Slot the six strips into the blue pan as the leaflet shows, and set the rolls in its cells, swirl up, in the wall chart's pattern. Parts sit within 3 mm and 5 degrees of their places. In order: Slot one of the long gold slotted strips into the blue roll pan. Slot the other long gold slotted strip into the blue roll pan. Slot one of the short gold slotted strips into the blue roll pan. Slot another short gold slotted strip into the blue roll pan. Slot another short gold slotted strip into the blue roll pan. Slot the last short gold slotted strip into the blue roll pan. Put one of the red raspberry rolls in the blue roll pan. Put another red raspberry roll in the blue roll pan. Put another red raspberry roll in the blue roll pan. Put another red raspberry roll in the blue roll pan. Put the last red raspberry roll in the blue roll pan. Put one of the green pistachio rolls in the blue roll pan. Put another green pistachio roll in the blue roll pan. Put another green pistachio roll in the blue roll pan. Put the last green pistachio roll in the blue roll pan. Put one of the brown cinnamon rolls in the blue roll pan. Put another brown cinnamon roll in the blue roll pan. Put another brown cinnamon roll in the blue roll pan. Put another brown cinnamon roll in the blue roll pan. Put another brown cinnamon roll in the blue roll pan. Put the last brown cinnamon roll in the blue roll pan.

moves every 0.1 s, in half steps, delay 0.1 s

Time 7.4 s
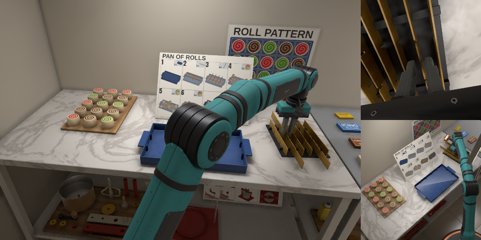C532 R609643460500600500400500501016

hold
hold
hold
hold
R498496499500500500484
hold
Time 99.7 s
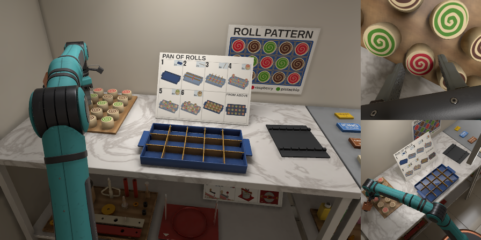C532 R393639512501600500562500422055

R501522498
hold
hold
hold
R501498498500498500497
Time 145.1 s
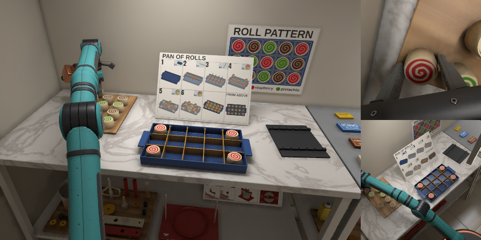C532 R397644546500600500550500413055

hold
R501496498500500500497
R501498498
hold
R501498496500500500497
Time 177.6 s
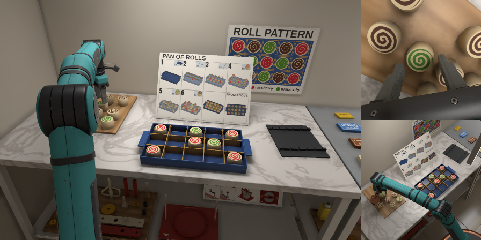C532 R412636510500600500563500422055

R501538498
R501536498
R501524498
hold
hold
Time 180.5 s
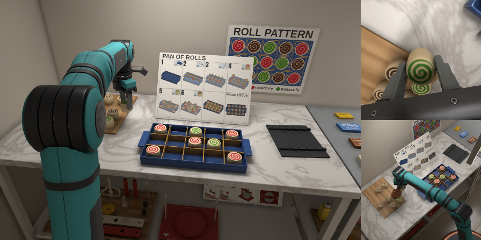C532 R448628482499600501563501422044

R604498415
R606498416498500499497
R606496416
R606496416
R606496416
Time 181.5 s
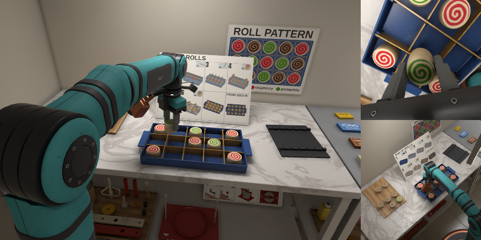C532 R496629446499600501563501422042

hold
hold
R500496497
hold
hold
hold
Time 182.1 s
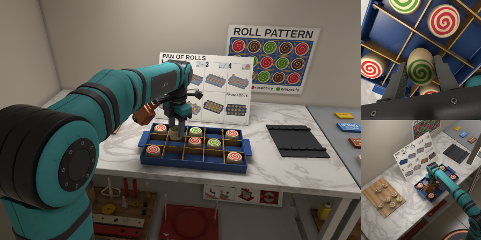C532 R499634443500600500563500422042

R496498499
hold
hold
hold
R498516499
R500536500
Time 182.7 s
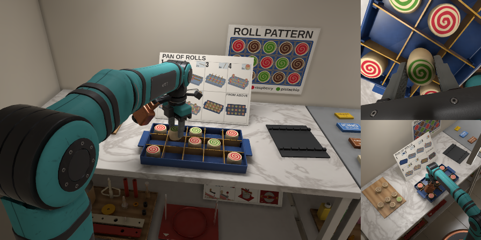C532 R499634444500600500563500422042

R500552500
R500552500
R498540499
R498526499
R498512499
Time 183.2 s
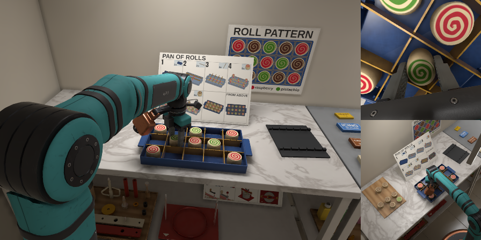C532 R499645444500600500563500422042

hold
hold
R500498497500500500513
R500496497
hold
R498492499
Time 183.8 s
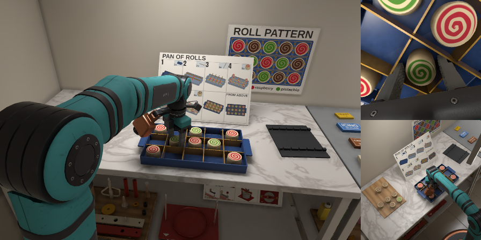C532 R499646444500600500563500422055

R498468499
R496440499
R479420506
R456420516
R426446533
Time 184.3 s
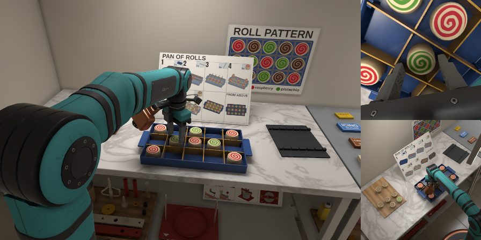C532 R498637444500600500563500422055

R406478542
R391502547
R388506548
R387504546
R388506548
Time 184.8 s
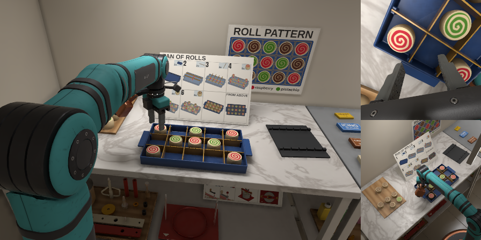C532 R477631453500600500563499422055

R387508549
R387506549
R387506549
R388506548
R388506548
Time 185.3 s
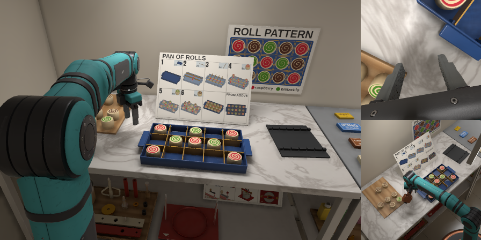C532 R452633464501600499563499422055

R391508547
R404506540
R425504531
R456500518
hold
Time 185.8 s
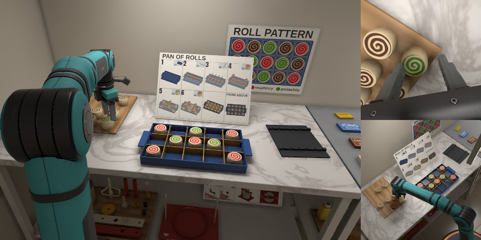C532 R429635473501600500563499422055

R497498500
hold
hold
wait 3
R504498498
hold
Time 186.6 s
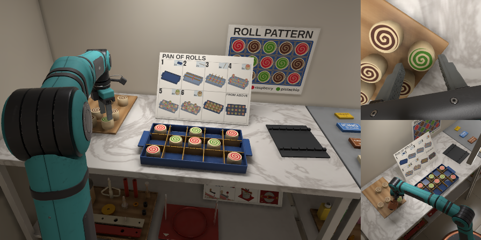C532 R426635474500600500563500422055

hold
hold
R500516497
R500534497
R500546497
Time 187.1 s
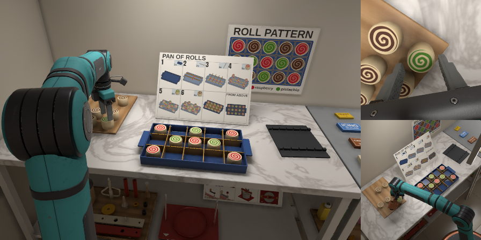C532 R426637474500600500563500422055

R501542496
R501526496
hold
R501500498
hold
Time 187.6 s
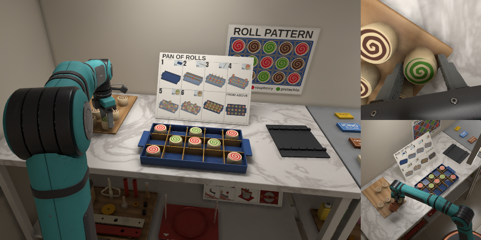C532 R426644474500600500563500422055

hold
R501498498500500500497
hold
R501500498500500500497
hold
R501498498500500500497
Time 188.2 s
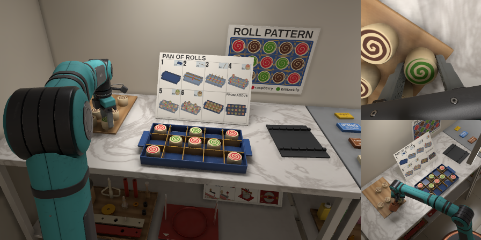C532 R427644474500600500563500422050

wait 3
R500498497500500500497
R500492497
R500466497
R505434497
R523414485502500501497
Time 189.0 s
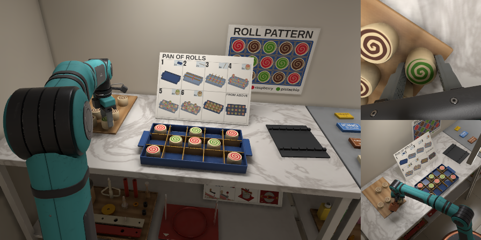C532 R426643474500600499563500422046

R547416471
R575444453
R596474444
R605494436
R609498434500500497497
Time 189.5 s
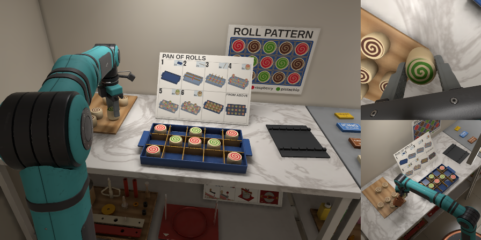C532 R438628467499600500563501422045

R609498431
R610496433
R609498434
R609498434
R607498433
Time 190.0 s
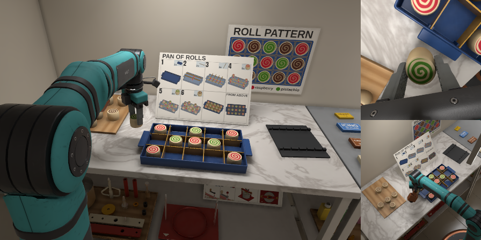C532 R463628453500600500563500422043

R607498433
R607498433
R609498434
R609498434498502499497
R609498434
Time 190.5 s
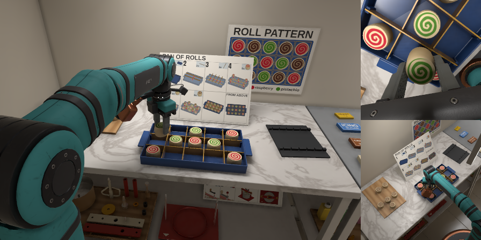C532 R488628439500600501563501422043

R607500433
R602504436
R578520450
R551534467
R524530483
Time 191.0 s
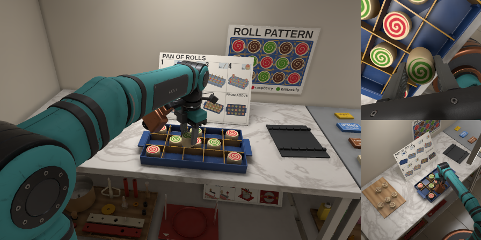C532 R511630425499600500562501422042

hold
R500502497
R498498499
hold
hold
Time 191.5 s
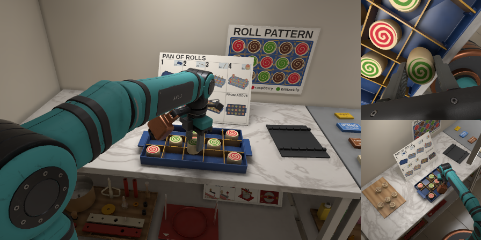C532 R515634424500600500562500422042

hold
hold
R497498497
hold
hold
R498496499
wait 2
R498518499
R498538499
R498552499
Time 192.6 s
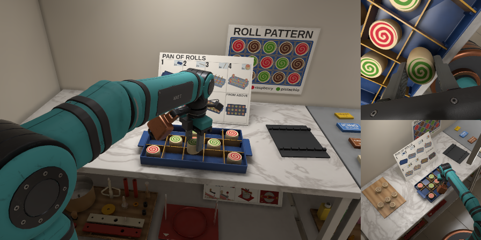C532 R514635424500600500562500422042

R498550499
R498540499
R498526499
R498512499
hold
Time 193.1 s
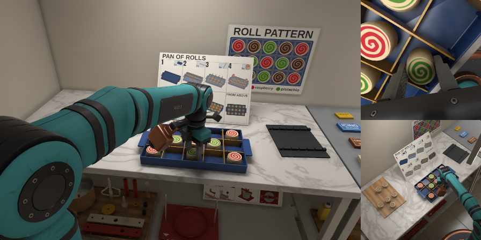C532 R514645424500600500562500422042

hold
R500498497500500500513
hold
R498496499
R498490499
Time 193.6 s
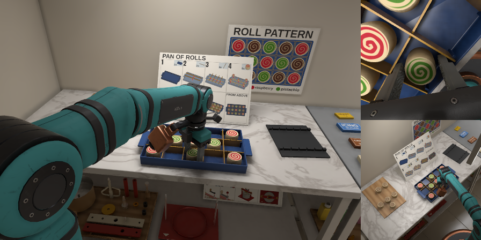C532 R515646424500600500562500422055

R498466499
R496438499
R475420511
R450420523
R421448539
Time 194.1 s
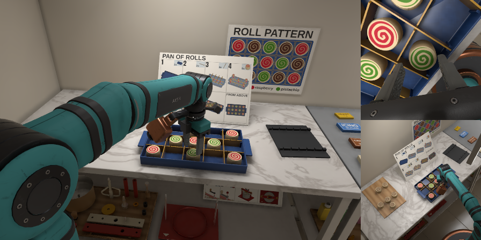C532 R512635425500600500562500422055

R401476548
R387498555
R385502558
R385504558
R386504556
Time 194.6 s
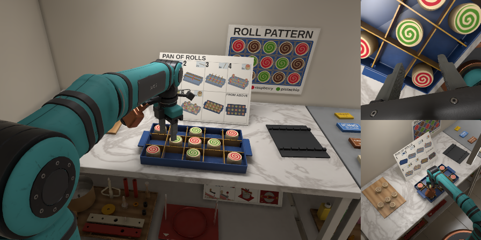C532 R489631436501600499562499422055

R383506557
R383504557
R385504558
R386504556
R386506556
